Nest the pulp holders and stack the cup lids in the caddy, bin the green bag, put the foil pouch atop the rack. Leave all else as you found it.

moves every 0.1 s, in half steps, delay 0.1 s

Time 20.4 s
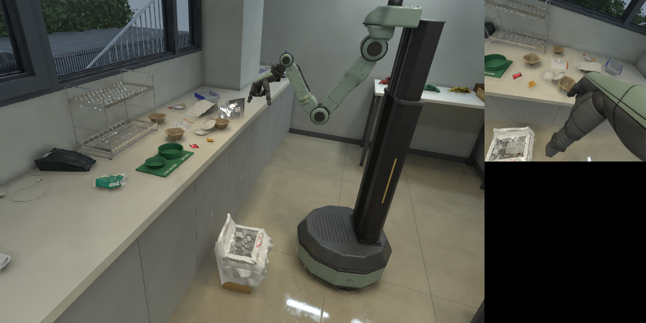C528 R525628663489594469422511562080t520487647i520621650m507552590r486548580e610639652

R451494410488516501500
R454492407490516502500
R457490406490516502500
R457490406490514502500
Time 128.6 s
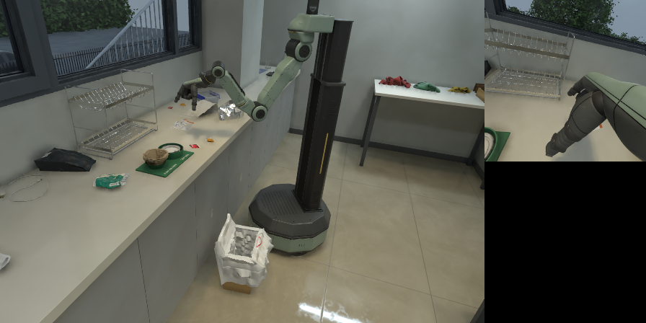C528 R427633662468591473421490561082t519487647i519625648m508553589r486549579e526649683

R518464591500502504500
R518462591500502504500
R520462592502502505500
R519462594502502505500
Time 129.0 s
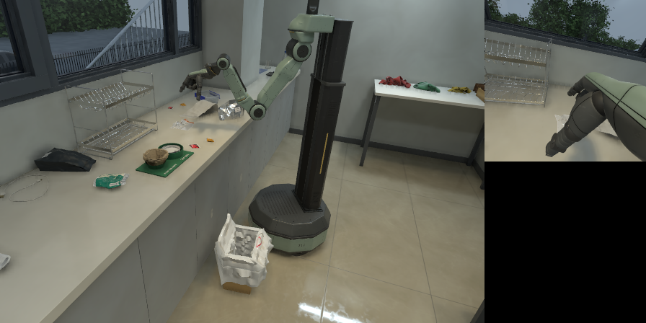C528 R431625683464590474422487561082t519487647i519625648m508553589r486549579e525650692

R519464594500502504500
R518464591500502504500
R517464584502502505500
R516468577502500505500
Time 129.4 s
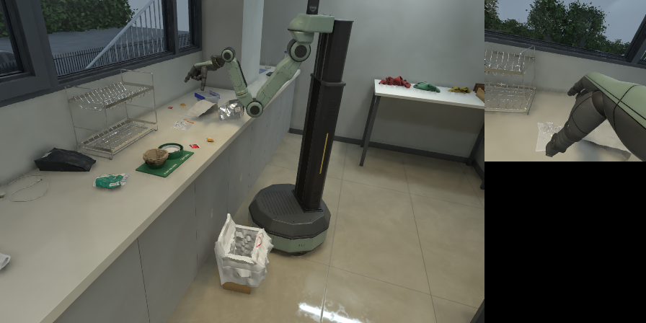C528 R435617704460588475423483562082t519487647i519625648m508553589r486549579e523649703

R512476560501500503500
R509482544501502503500
R504490526
R503494512
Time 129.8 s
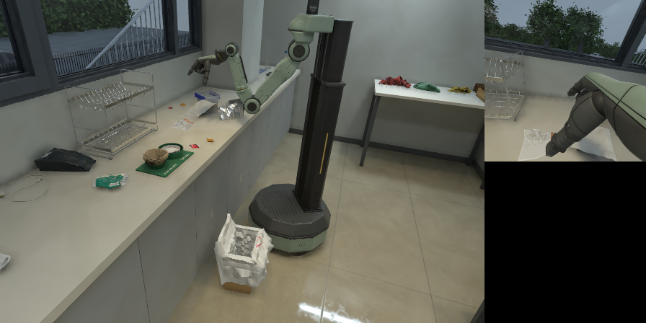C528 R437611718457587475424480562082t519487647i519625648m508553589r486549579e521648712

hold
R500500500
hold
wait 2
B497500503
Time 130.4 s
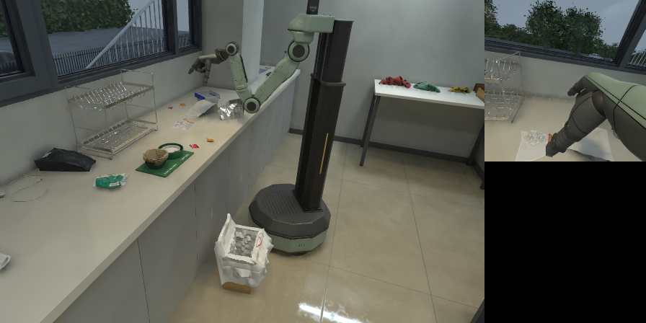C528 R437610720457587476425480563082t519487647i519625648m508553589r486549579e521648713

B493500510
B488500517
B483500524
B478499530
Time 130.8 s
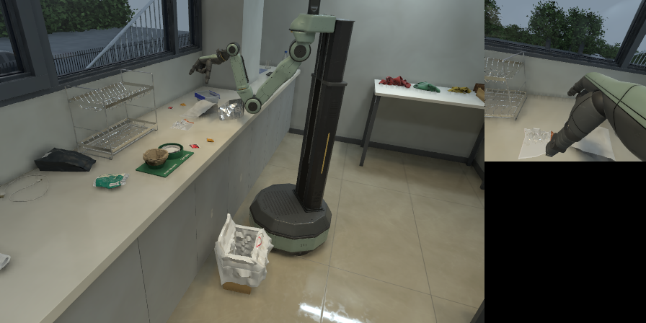C528 R440610716458587475423480560082t519487647i519625648m508553589r486549579e524648711

R503498499 B474499536
R501498498 B470499540
B466499545
B462498551
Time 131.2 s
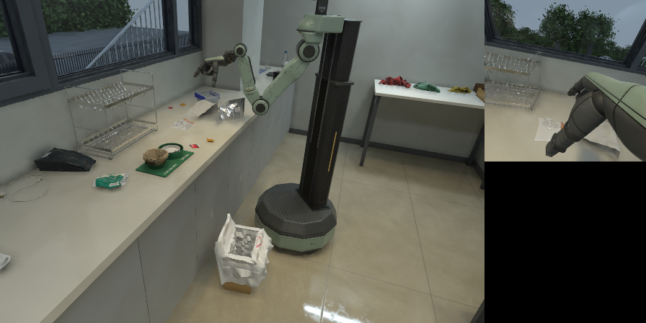C528 R451610701460587470417480552082t519487647i519625648m508553589r486549579e535647705

B459498555
R503500499500498500500 B457498558
B455497561
B453497564
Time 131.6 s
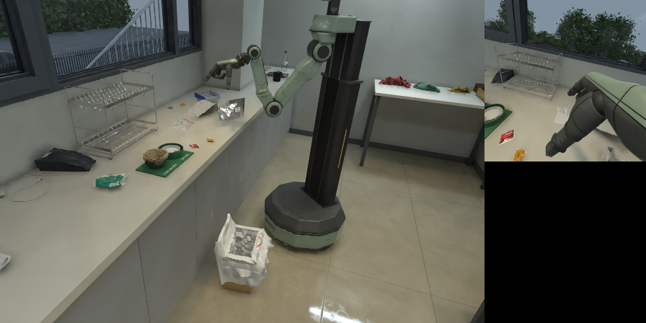C528 R472610680466587464409480537082t519487647i519625648m508553589r486549579e553647699

B451497564
R502498501 B451497565
B451497566
B451497565
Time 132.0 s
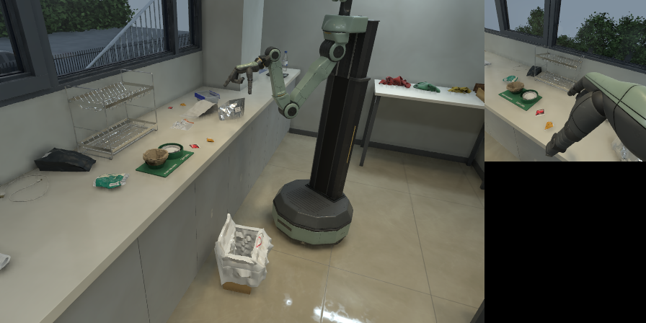C528 R501610660474587458404480517082t519487647i519625648m508553589r486549579e577647695

B452497564
B453497563
B455497560
B457497557
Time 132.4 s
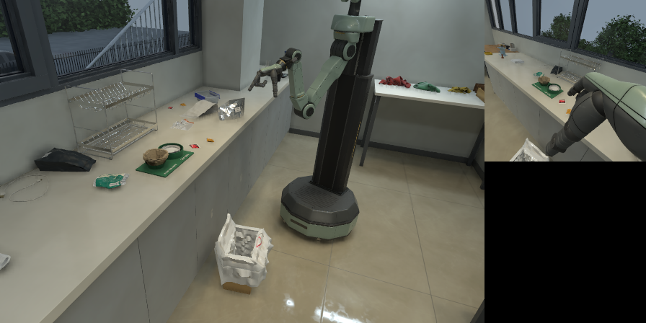C528 R534610646483587453402480497082t519487647i519625648m508553589r486549579e601647696

B460497552
B463498548
R497500501 B467498543
B471498539
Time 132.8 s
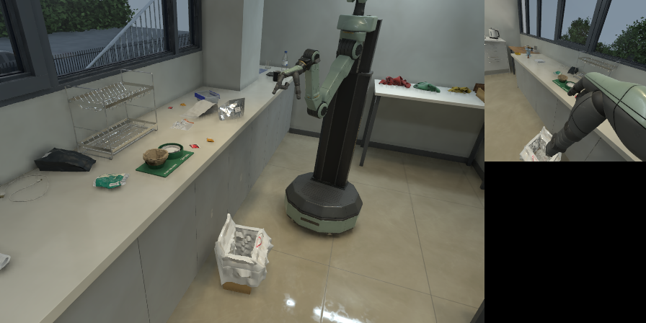C528 R563610641492587451404480480082t519487647i519625648m508553589r486549579e620647701

B475498533
B479499526
B484499520
R497502501 B489499515
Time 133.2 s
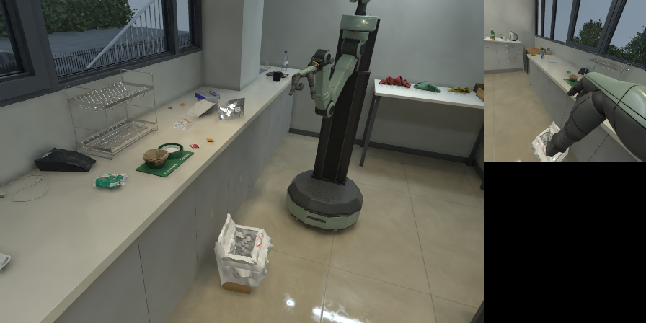C528 R581610640497587451407480470082t519487647i519625648m508553589r486549579e632647706

R496502500 B494499509
B499499506
B507499510
R501500498500502500500 B517500520
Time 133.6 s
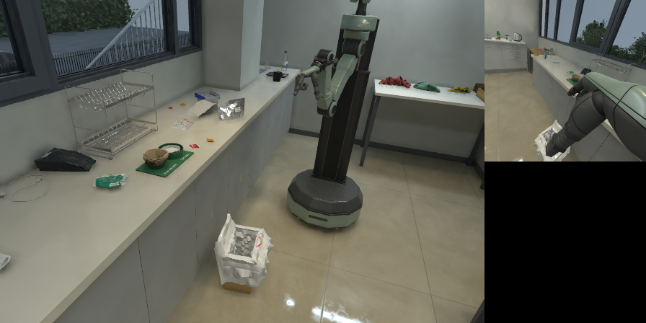C528 R585610640498587450408480468082t519487647i519625648m508553589r486549579e635647708

R501502494 B526500533
B534501543
B541502551
B547502557
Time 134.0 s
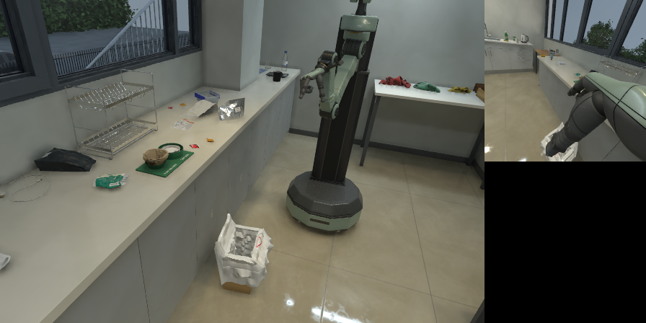C528 R591610624502587450410480462082t519487647i519625648m508553589r486549579e636647694

R503500499500498500500 B552503561
B555504565
R502502496 B557504566
B558504564
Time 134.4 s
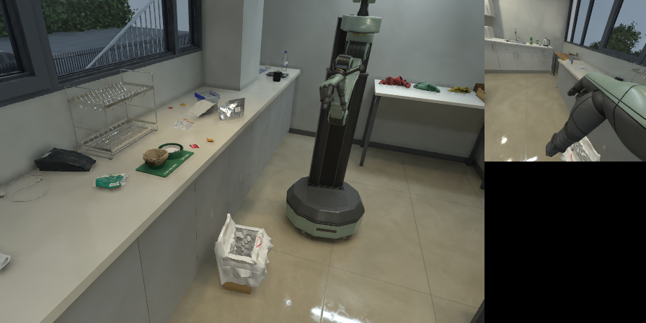C528 R612610588511587451418480446082t519487647i519625648m508553589r486549579e643648666

B557504563
B554504560
B549504555
B544503547
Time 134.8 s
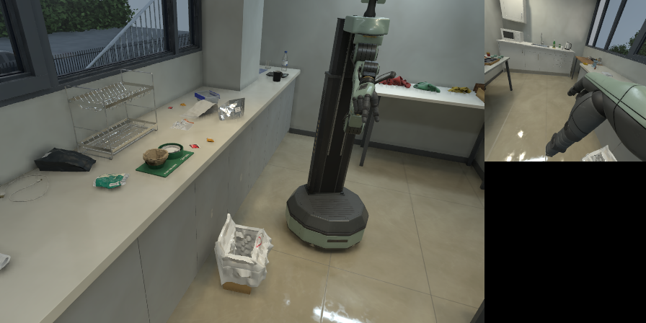C528 R641610554520587455430480431082t519487647i519625648m508553589r486549579e657647637

B537503538
R498498504 B529502529
B520502519
B511502510
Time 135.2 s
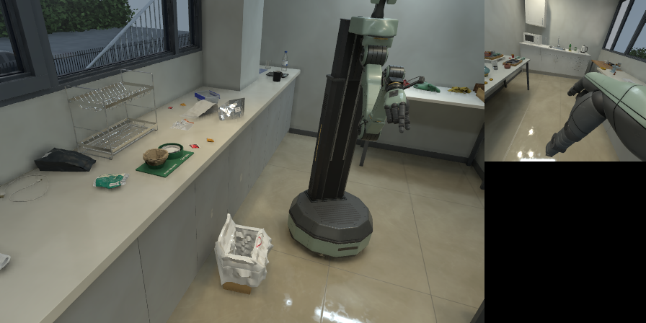C528 R665611535525587458440480423082t519487647i519625648m508553589r486549579e669647619

R496496505 B504502502
B503501497
B506501496
R501502498500502500500 B510501494
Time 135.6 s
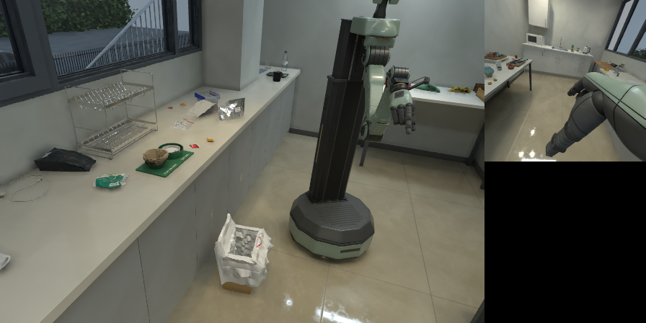C528 R667610532526587458441480422082t519487647i519625648m508553589r486549579e670647615

B514501490
B518501485
B522501482
B525501479
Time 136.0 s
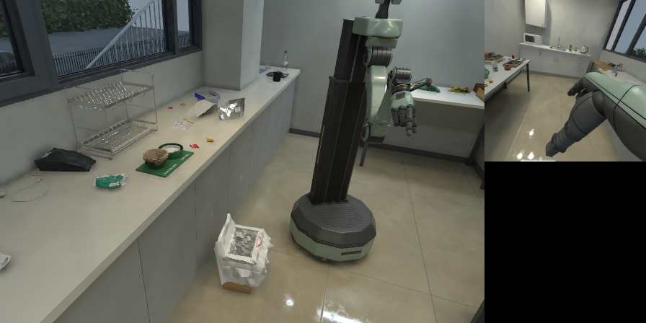C528 R665610526525587457439480424082t519487647i519625648m508553589r486549579e670648610

R499502497 B528501475
B531500472
B535500469
R498500499 B538499467
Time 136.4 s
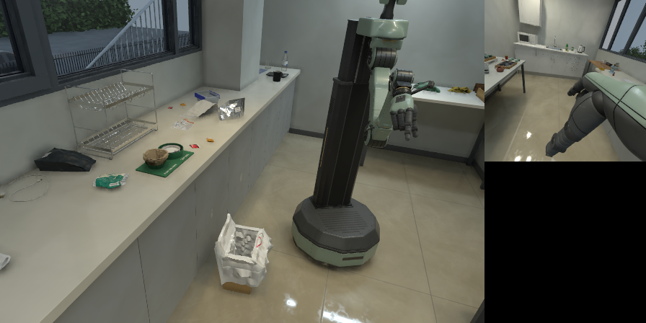C528 R659610515523587456435480427082t519487647i519625648m508553589r486549579e668648598

B541499464
B543498464
B547498463
B549498462
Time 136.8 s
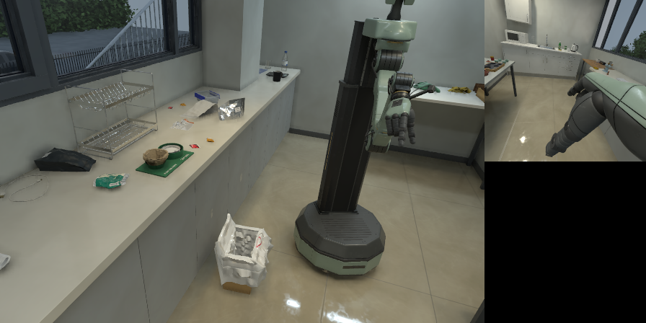C528 R646610499519587454429480433082t519487647i519625648m508553589r486549579e663648581

B552497461
B554497460
B556497461
B557497460
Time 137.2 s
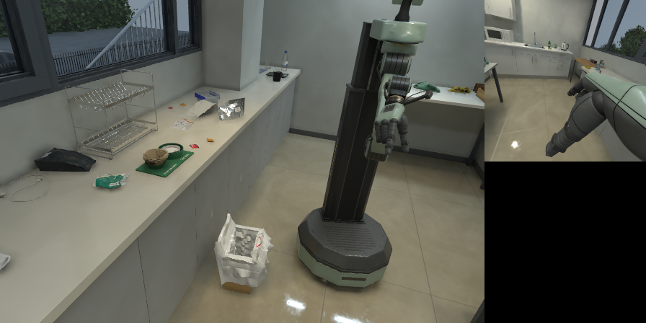C528 R629610480514587452422480441082t519487647i519625648m508553589r486549579e655648560

B560496459
B561496460
B562496461
B564496461
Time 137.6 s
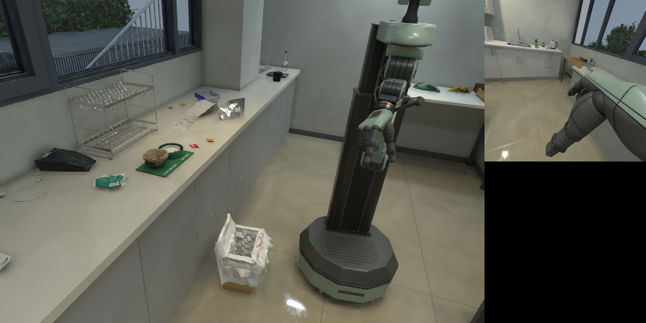C528 R606610462507587451415480451082t519487647i519625648m508553589r486549579e642648537

B565497461
B565497461
B565496459
B566496458
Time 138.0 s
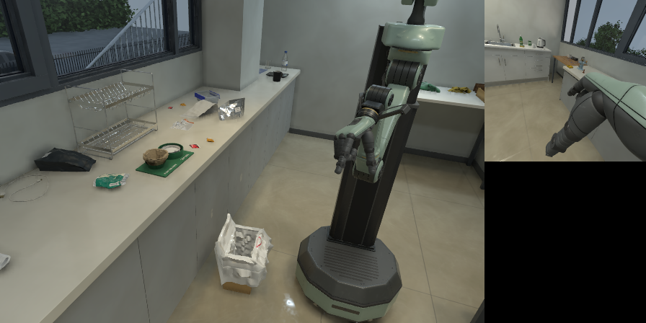C528 R580610444501587450409480463082t519487647i519625648m508553589r486549579e625648514

B566497460
B566497461
R500500500 B566497459
B566497458
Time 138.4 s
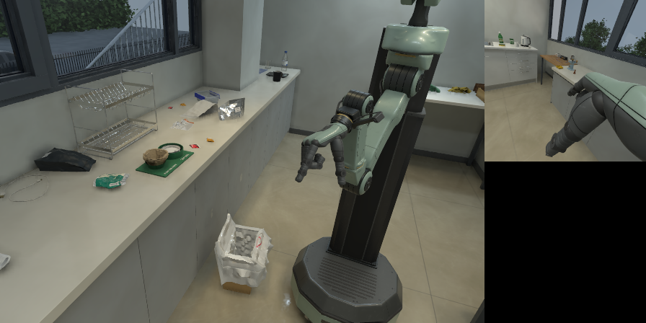C528 R551610429494587451405480475082t519487647i519625648m508553589r486549579e605648493

B565497459
B563497460
B562497461
B562497462
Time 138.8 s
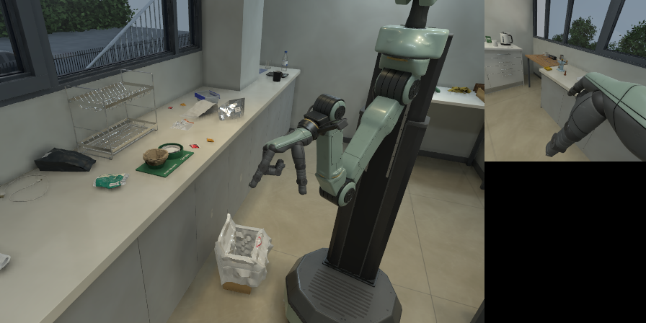C528 R521610419488587452403480488082t519487647i519625648m508553589r486549579e583648475

B560497463
B558497464
B556497466
B554498469
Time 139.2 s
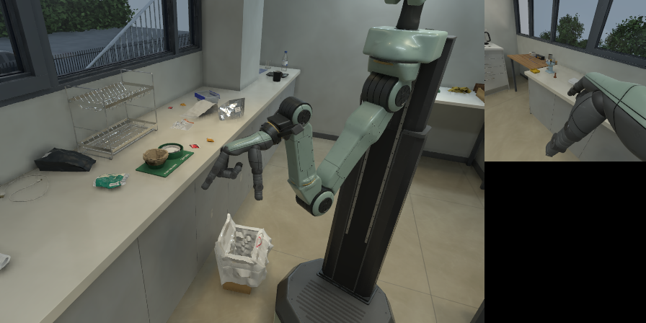C528 R491610414482587454402480501082t519487647i519625648m508553589r486549579e560648461

B552498471
B550498471
B548498473
B545499476
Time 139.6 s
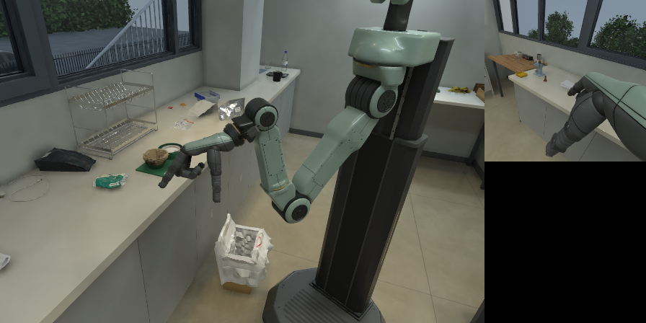C528 R465610412477587456403480511082t519487647i519625648m508553589r486549579e539648452

B542499478
B539499478
B536499480
B532500483
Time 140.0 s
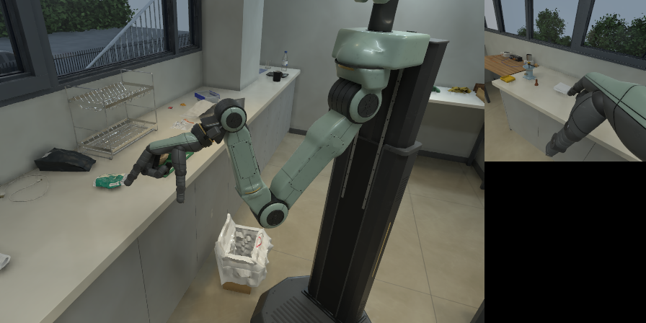C528 R444610412473587458404480520082t519487647i519625648m508553589r486549579e521648445

R503498499 B529500485
B526500485
B523500487
R500500500 B520500489
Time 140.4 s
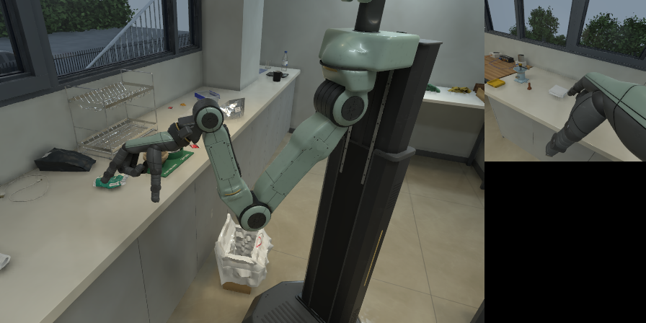C528 R430610413471587460405480525082t519487647i519625648m508553589r486549579e509647441

B516500491
B512500492
B509500493
hold
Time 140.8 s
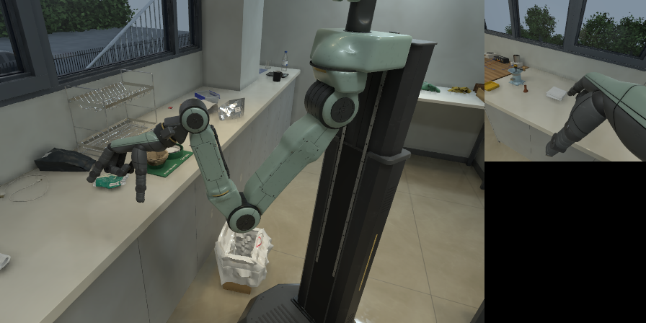C528 R422610413470587461406480528082t519487647i519625648m508553589r486549579e502647439

B501500498
hold
hold
hold
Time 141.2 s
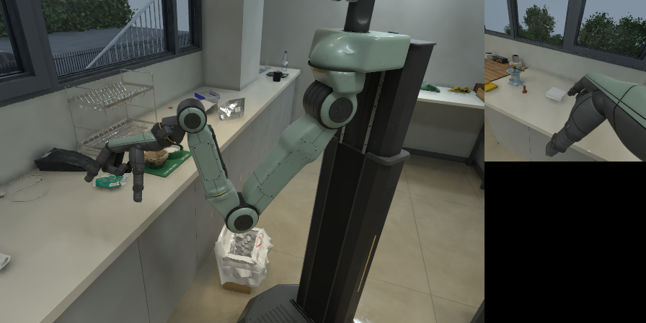C528 R421610413469587461406480528082t519487647i519625648m508553589r486549579e501648439

hold
hold
hold
hold
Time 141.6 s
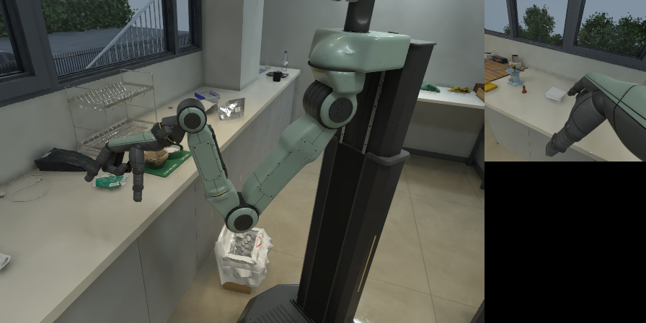C528 R421610413469587461406480529082t519487647i519625648m508553589r486549579e501648439

R500508500e500508500
R500520500e500520500
R500532500e500532500
R500542500e502540501
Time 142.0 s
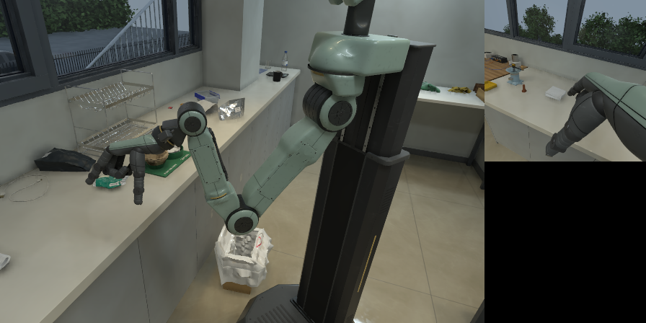C528 R421613413469587461406480529082t519487647i519625648m508553589r486549579e501650439

R500550500e508546501
R500548500e508544501
R500542500e502540501
R500538500e498540499
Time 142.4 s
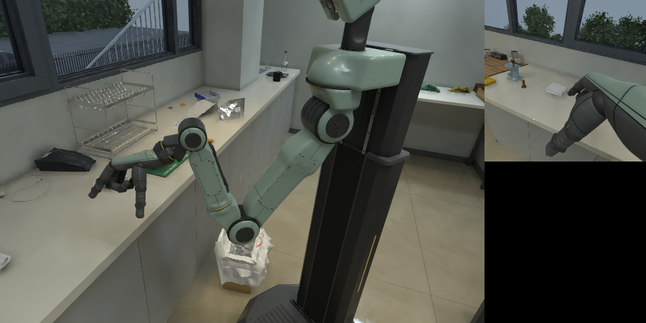C528 R421624413469587461406480529082t519487647i519625648m508553589r486549579e502659440

R500538500e498540499
R500540500e500540500
R500538500e498538499
R500536500e498538499
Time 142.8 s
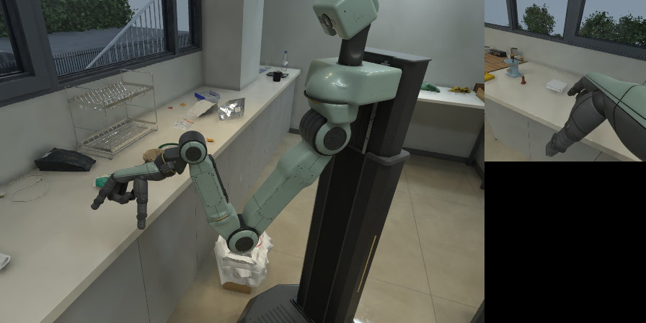C528 R421633413469587461406480529082t519487647i519625648m508553589r486549579e502669440

R500538500e498538499
R500540500e500540500
R500540500e500540500
R500538500e500538500
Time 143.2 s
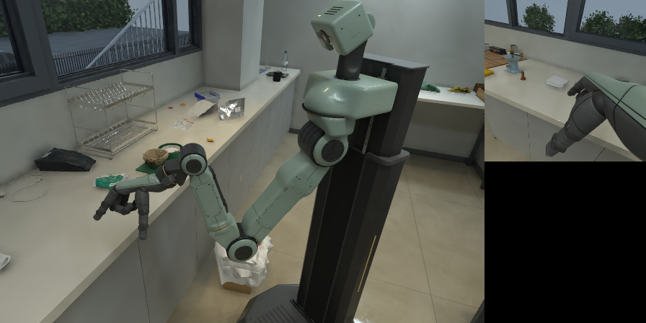C528 R421642413469587461406480529082t519487647i519625648m508553589r486549579e502677440

R500538500e498538499
R500536500e496538498
R500530500e490534498
R500518500e490524498
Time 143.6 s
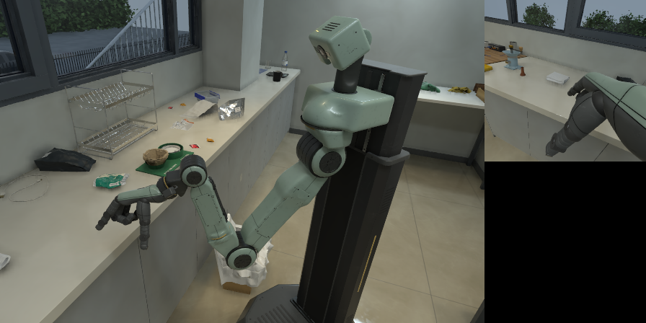C528 R421650413469587461406480529082t519487647i519625648m508553589r486549579e502686440

R500508500
hold
hold
hold
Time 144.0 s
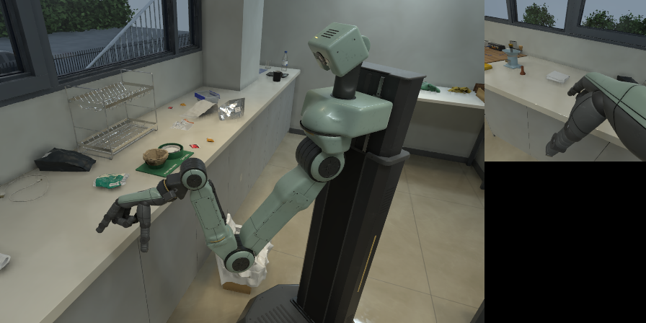C528 R421652413469587461406480529082t519487647i519625648m508553589r486549579e501689439

R486504527499510497500
R472508558498520495500
R464512580499528493500
R461512592499532493500
